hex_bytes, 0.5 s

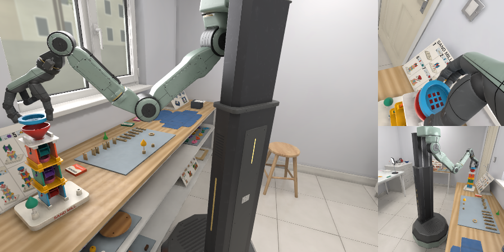R -513 225 648, 0 100 0, -98 0 -20, 74, tips 20 6 149, 31 100 150, 8 99 150, -13 51 68. Base. Camera 595, 1 35 94, 100 -4 0

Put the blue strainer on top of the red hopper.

80780783C81180E7F87C8800800800800800800800800800800800800800800800
